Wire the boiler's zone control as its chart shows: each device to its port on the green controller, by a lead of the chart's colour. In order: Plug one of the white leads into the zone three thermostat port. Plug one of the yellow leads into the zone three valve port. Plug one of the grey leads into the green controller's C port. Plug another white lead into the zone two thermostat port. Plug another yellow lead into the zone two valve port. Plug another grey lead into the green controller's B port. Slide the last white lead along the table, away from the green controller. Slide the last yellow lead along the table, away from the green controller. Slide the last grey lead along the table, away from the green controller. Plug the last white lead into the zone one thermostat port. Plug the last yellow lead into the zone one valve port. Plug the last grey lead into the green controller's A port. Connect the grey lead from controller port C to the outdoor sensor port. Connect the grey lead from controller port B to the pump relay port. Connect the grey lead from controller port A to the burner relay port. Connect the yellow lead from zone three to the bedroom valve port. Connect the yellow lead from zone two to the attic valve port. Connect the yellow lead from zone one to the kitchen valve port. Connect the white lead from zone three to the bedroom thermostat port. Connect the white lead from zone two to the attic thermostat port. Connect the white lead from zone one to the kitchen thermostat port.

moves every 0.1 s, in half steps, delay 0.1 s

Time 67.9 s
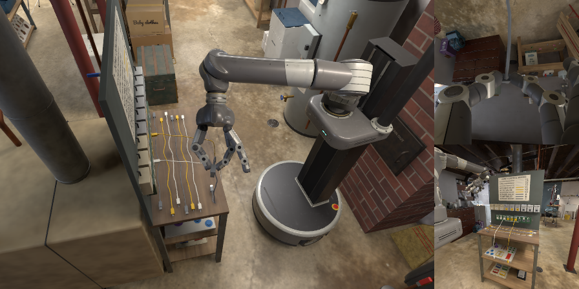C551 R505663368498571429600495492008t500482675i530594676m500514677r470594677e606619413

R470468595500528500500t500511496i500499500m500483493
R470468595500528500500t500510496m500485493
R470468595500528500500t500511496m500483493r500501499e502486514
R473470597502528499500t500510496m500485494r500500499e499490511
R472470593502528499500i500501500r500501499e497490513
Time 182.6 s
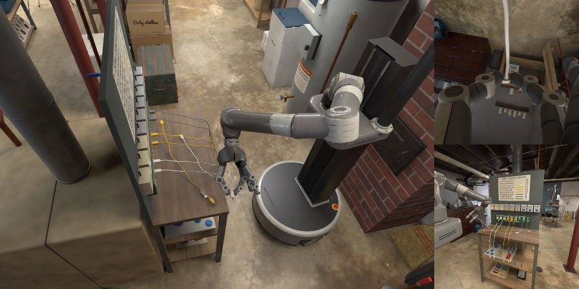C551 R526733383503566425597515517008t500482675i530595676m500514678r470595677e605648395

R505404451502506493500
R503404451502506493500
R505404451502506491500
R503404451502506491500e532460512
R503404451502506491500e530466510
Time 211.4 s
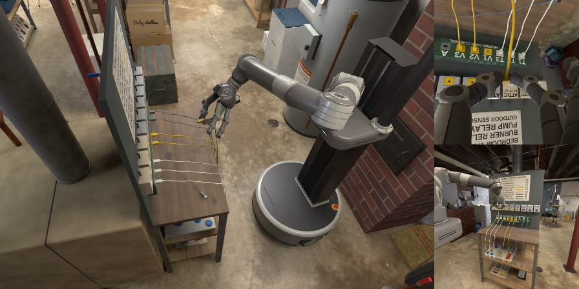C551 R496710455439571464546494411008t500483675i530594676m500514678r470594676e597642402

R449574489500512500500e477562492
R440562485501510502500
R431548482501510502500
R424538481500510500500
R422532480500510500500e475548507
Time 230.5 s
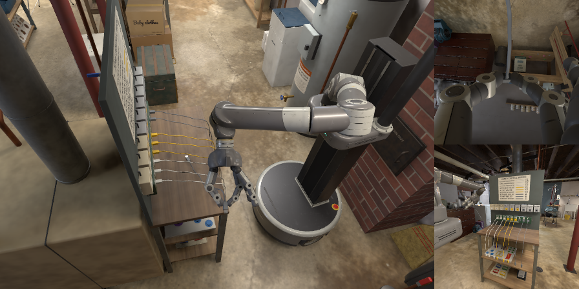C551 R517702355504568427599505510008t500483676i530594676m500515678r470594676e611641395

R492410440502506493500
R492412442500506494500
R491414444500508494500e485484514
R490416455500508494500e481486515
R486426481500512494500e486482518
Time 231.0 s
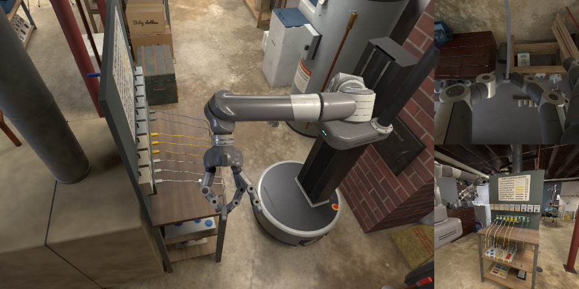C551 R514677339505570429600497504008t500483676i530594676m500515678r470594676e609633400

R483436513501518496500t500519492m500468484
R478448548499522498500t500521491m500467483
R475460575498524501500t500522490m500465481
R473466590498526501500t500517493i500499501m500472486r500499500
R472468595500528500500t500513495m500477490r500499501e521478507
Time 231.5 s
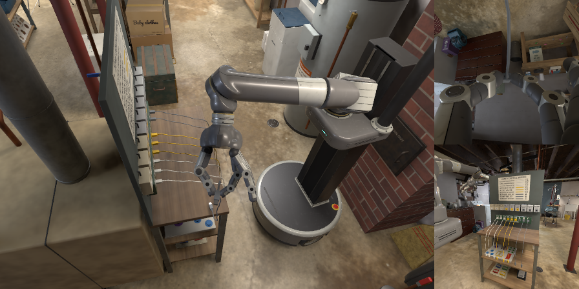C551 R508661345494570429599494486008t500483676i530594676m500515678r470594676e609626405

R470468595500530500500t500515494m500474488e516484504
R470470595500528500500t500518493m500471486r500501500e510482508
R470470595502528499500t500520491i500501500m500468483e507482511
R472470595502528499500t500522490m500465481e503486512
R475472584502526499500e501490510
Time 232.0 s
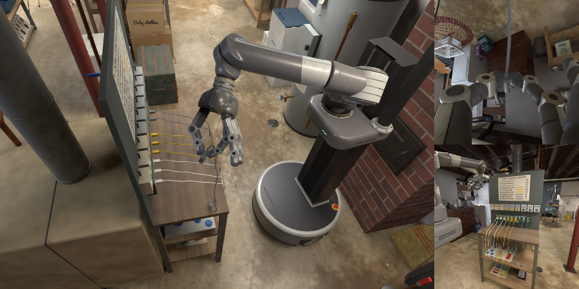C551 R500652372475570433591494460008t500483676i530594677m500515678r470594677e614620407

R478476570500522500500e498492509
R483484550500516500500
R490490532502510499500t500517493i500499500m500472487r500499500
R495496514t500511496i500498500m500481492r500498501
Rt500510496m500482492r500499500
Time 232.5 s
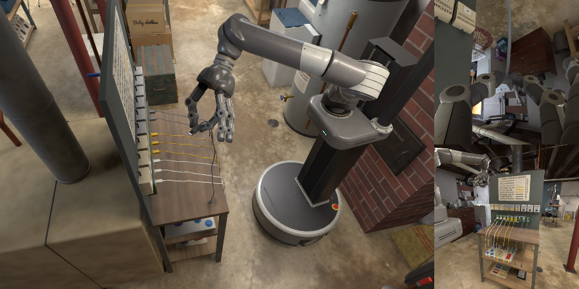C551 R495646390464570438583493444008t500483676i530594677m500515678r470594677e613618410

R500500500
Ri500501500r500501499
hold
R500490500
R500474500
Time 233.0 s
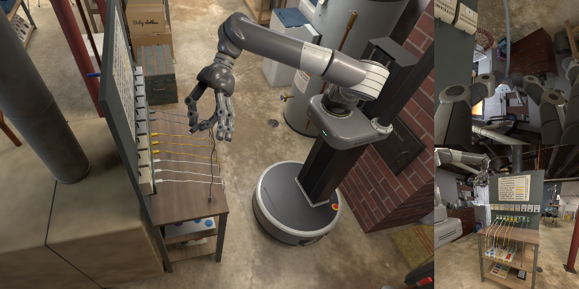C551 R494646390464570439583494444009t500482676i530594677m500515679r470593676e613618410

R501450502
R503430503
R506418507e495474528
R512416507
R518432512
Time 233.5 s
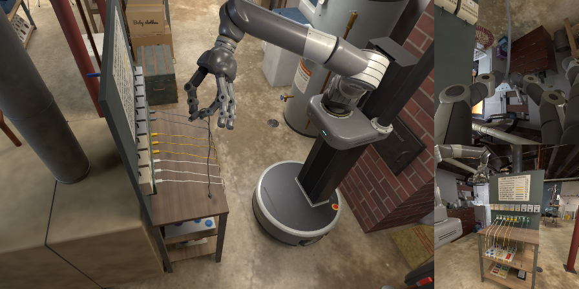C551 R495631391464570439582494444009t500482676i530594677m500515679r470594676e612613415

R521450517
R525472522i500501499r500501500
R528490526
R529500531
R527502538
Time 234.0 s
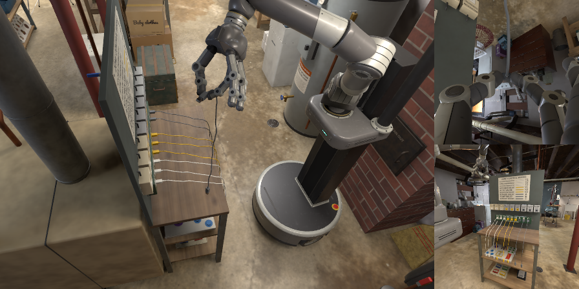C551 R501619396464570439582494444009t500482676i530594676m500515679r470595676e617606420

R527500546t500512496m500481492
R527500553e518490505
R527502561
R526502565t500514494m500477489
R525502576t500516493m500474487
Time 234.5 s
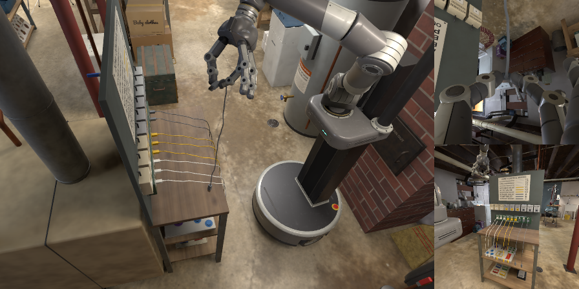C551 R509620409463570439582494444009t500482676i530595676m500515679r470595676e623603422

R527502582t500518492m500471485
R524502587t500516493i500499501m500474487r500499500
R523504589t500518492m500471485
R516504595t500520491m500468483e488484532
R511504599t500522490m500465481r500501500
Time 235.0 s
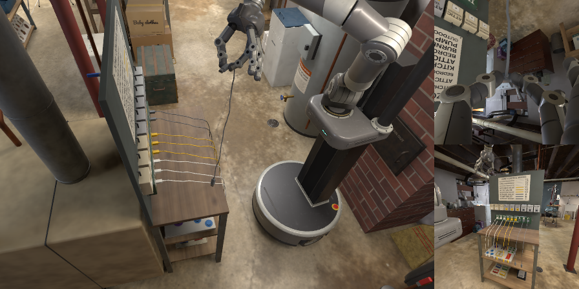C551 R516620432464570438583494444009t500483676i530594676m500515678r470594676e626597430

R505504600
R502504603i500501500
R499502600
R494504593e470490550
R494504585
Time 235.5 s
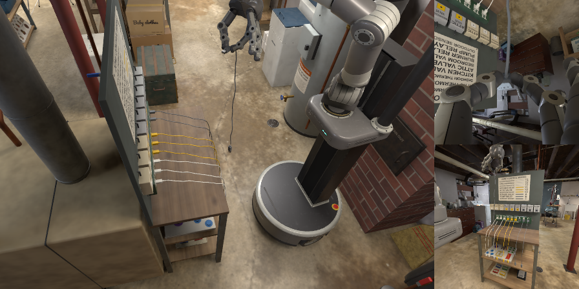C551 R518621460464570438583493444008t500483676i530595677m500515678r470595676e619592444

R495502580
R497502573
R498502567
R495506557
R496510553502502501500t500518492m500471485r500499500
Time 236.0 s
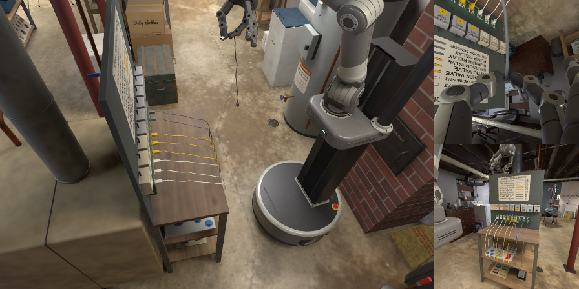C551 R517622482464570438583493444008t500483676i530595677m500514678r470595676e612590458

R492524546502506501500t500512495i500499500m500479490r500497501e472512506
R485544537500510500500t500510496m500482492r500498501e464518489
R479568529500514500500r500500501
R473588524500518500500r500501500
R473596516502520501500t500513495m500479491
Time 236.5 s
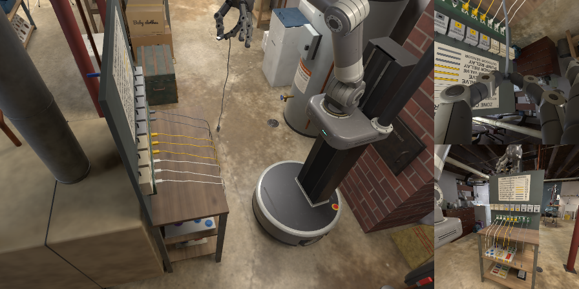C551 R514633494460570441579493439009t500482676i530594677m500515679r470593677e604594459

R472600510502522501500t500515494m500476489r500501499e450544445
R469602502502520499500t500517493m500472487e450550447
R468602498502520499500t500519491m500470484e454552453
R468602496502518499500t500521490m500467482e455552456
R465600495500516500500t500522490m500466481e456552462
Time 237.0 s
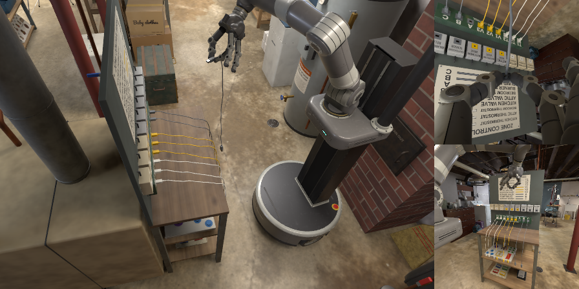C551 R505661497450570450566494425008t500483676i530594677m500514678r470594676e590606447

R464600496500516500500e456556467
R464600497502516499500
R464598496502514501500
R463598494501514502500
R464600496500514500500e464564475
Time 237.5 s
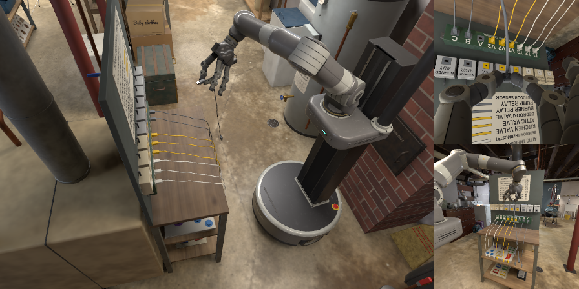C551 R495689496443570457555494417008t500483676i530594677m500514678r470595676e578621439

R463598494502514499500e464568477
R461596492502514499500e471564477
R459592493500514500500e472564481
R450580491500514500500
R440566487501514502500
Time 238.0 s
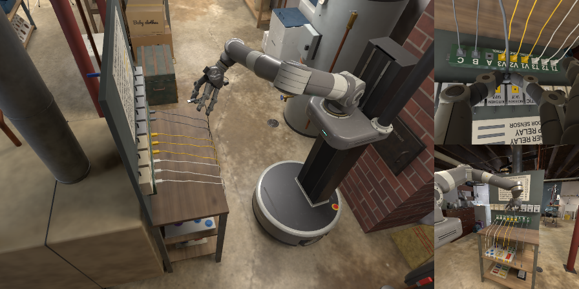C551 R484716495438571465544494410008t500483676i530594677m500514678r470595676e569638435

R433552483501512502500
R424540481500510500500e483552492
R420534481500510500500e484554494
R419532479501510502500
R426528481501510502500
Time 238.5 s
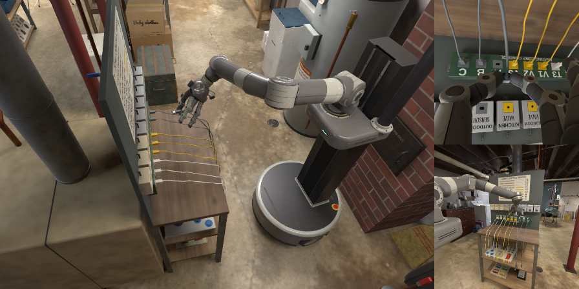C551 R464731491435571472534494406008t500483676i530594677m500514678r470595676e563653433

R436522485501508502500
R451516487501506502500
R468508490501504502500
R486502494
Rt500518493m500471485r500499501
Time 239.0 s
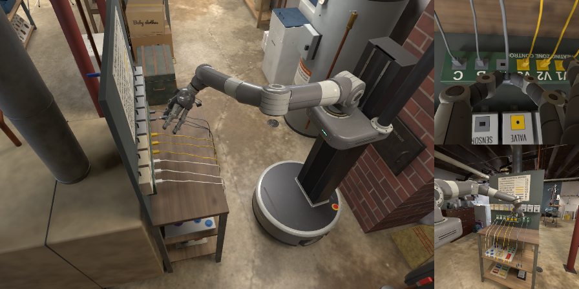C551 R449737488433571476528494404008t500483676i530594677m500514678r470595676e560661435

Rt500512495i500498501m500479490r500497501
Rt500510496i500499500m500482492r500498501
hold
R502498499i500501499r500501499
R511494501e504500493
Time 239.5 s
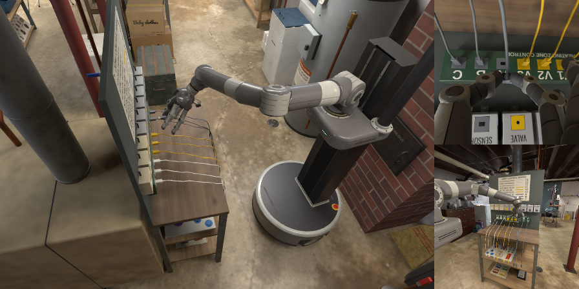C551 R449737488433570477528494404009t500482676i530593677m500515678r470593677e560662435

R521490502
R535484505
R552476507
R567470510t500512496i500501500m500480491r500501500
R578464512t500514495m500477490e527460476
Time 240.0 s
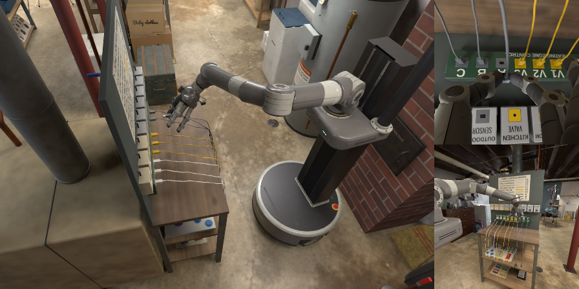C551 R457734489433570477528495404009t500482676i530594676m500515678r470593676e563657431

R584462512t500516493m500474487e530456475
R586460511t500518492m500471485e530452481
R587458513t500520491m500468483e530450488
R578456512499496498500t500522490m500465481e528452494
R565454509499492498500e523454502
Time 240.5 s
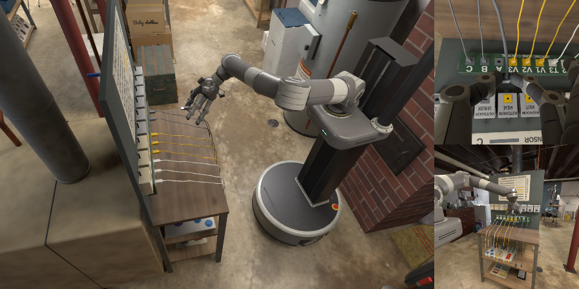C551 R480723492432570477527495404008t500483676i530595676m500514678r470594676e571644425

R552454507499490498500e519456509
R538452504499488498500e514458515
R528448503499484498500e510460522
R517444502499480498500e507460527
R513440501499478498500e507460531
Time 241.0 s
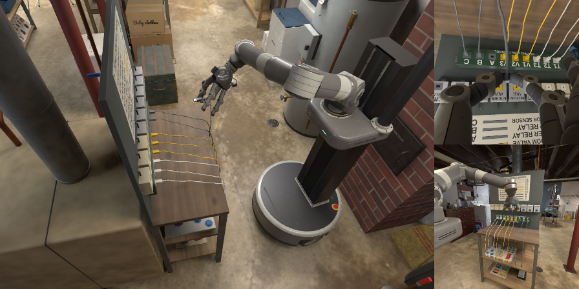C551 R494709493435570470537495407008t500483676i530595676m500514678r470594676e577633427

R512434499500478500500
R514430498500476500500
R516428500499476498500
R515428500498478499500e516458535
R514430498498480501500
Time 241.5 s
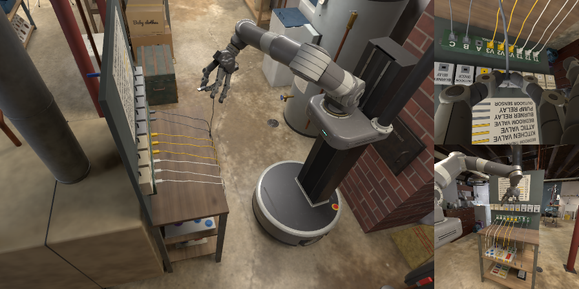C551 R498691493444571457556495417008t500483676i530595676m500514678r470594676e580620436

R512434499500482500500
R513436501500486500500
R513440503498488501500t500517493i500499501m500472486r500499501
R513444501498488501500t500511496i500497501m500481491r500497501e517474522
R513446501500490500500t500510496i500498501m500482492r500499501
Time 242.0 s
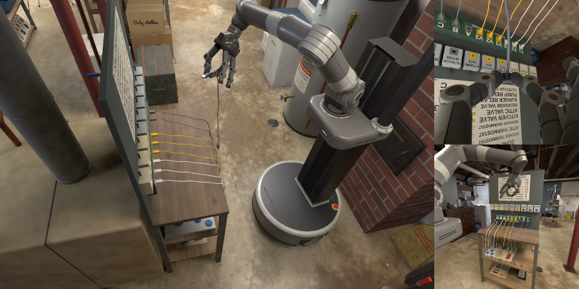C551 R502673492451570449568494427008t500483676i530595676m500514678r470594676e586610444

R513444501500492500500t500511496m500480491
R515442502500492500500t500510496i500501499m500482492r500501499
R515438502499492498500i500501499r500501499
R513438503498492499500
R515438502498490501500t500511496e524476527
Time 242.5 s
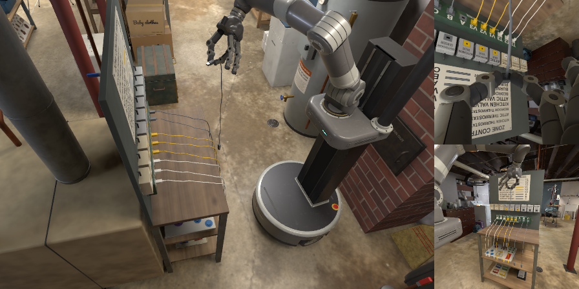C551 R506656493456571445574494433009t500482676i530593677m500515678r470593677e593603450

R515440502500490500500
R513442501500492500500t500512496i500501500m500480492
R511446501498494501500t500511496m500482492
R513452501498494501500
R511458501500494500500
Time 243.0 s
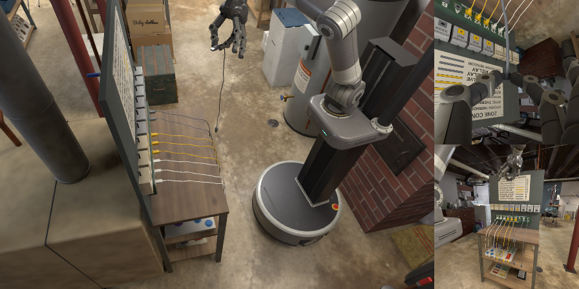C551 R510640493460570441579494439009t500482676i530595676m500515678r470594676e600596457

R508464500500494500500
R506468500500494500500
R507472502
R506476500500498500500
R504482499498498501500
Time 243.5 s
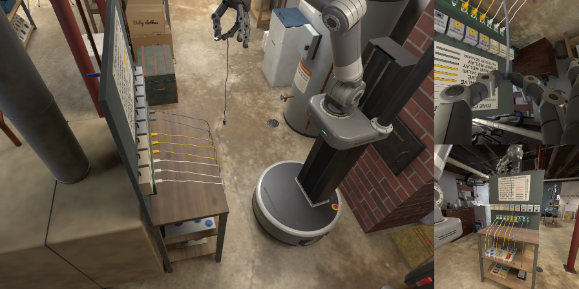C551 R512630493463571440581494442009t500482676i530595676m500515678r470594676e604593462

R500498500
R496516501500504500500e491508484
R492542500500510500500e484514465
R487570497500514500500e477522453
R483588498500520500500e470530444
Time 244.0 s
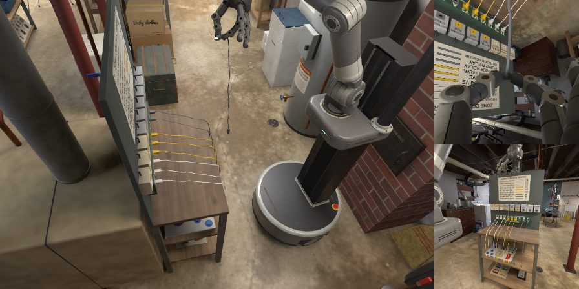C551 R512633493461570440580494440009t500482676i530595676m500515678r470594676e603594460

R480598501500522500500e466538439
R479602500502522499500t500513495m500479490e461544442
R475602499502520499500t500515494m500476488e458548447
R472600497502520499500t500517493m500473487e458548453
R468600496500518500500t500519492m500470485e458550460
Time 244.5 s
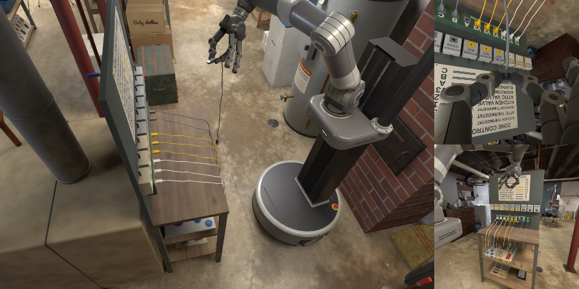C551 R506660493450570449567493426009t500482676i530595676m500514678r470594676e593605445

R465598495500516500500t500521490m500467482e457554466
R464600496502514499500t500522490m500466481e459556470
R464598496502514499500e460556474
R464598496500514500500e462558475
R462598496501514502500e463560477
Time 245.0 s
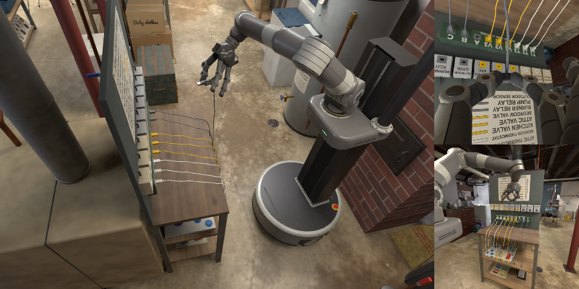C551 R496688492444570457555493417008t500483676i530595676m500514678r470594676e581619437

R462600496500514500500e465562479
R461596494502514499500
R459592493502514499500
R452582492501514502500
R442570491501512502500e475562486
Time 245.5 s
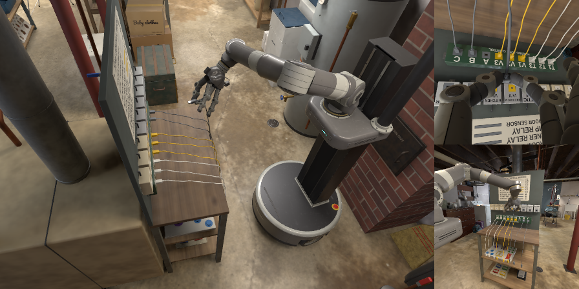C551 R485715492439571465544494410008t500483676i530595676m500514678r470594676e571636433

R433556490500512500500e477558492
R424542488500512500500e479552498
R420534489501510502500e480550501
R418532489501510502500e481548505
R422530488500510500500e481548507
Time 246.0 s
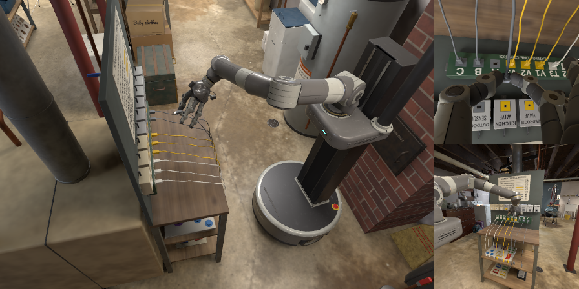C551 R466730490435571472534494406008t500483676i530595676m500514678r470594676e564651432

R430526486500508500500
R445518490501506502500
R465510493499504502500
R480504495
R491500496501502502500t500520492i500499500m500469484
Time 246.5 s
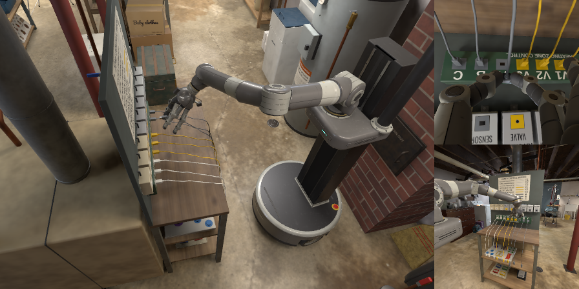C551 R449737488434571476528493404008t500483676i530595676m500514678r470594676e560661435

Rt500514494i500498501m500476489r500498501
Rt500510497m500482493
Rr500499500
R498502501i500501500m500482492r500501500
R494512500t500511496
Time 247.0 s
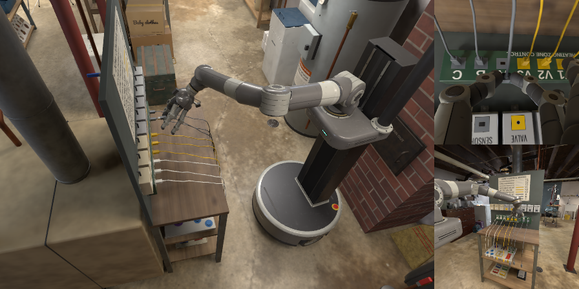C551 R448737488433570477527494404009t500482676i530593677m500515679r470592677e560662435

R489526497499498502500
R481542497499498504500
R474552497500498506500e487546512
R472550495500498506500t500512495i500500499m500481491
R474540495499498504500t500514494m500478490r500501499
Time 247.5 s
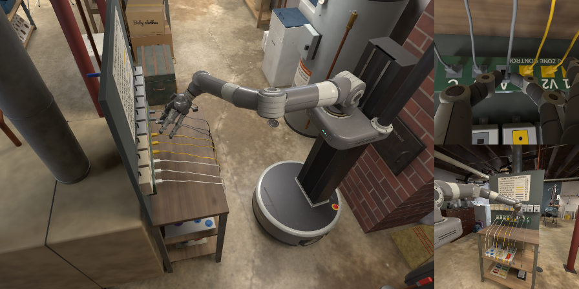C551 R444746487431568475528494404009t500482676i530594677m500515678r470594677e558668437

R478522496t500517493m500474488
R486508495t500516493r500500499
Rt500511496i500499501m500482492r500499501
Rr500499501
Ri500500501
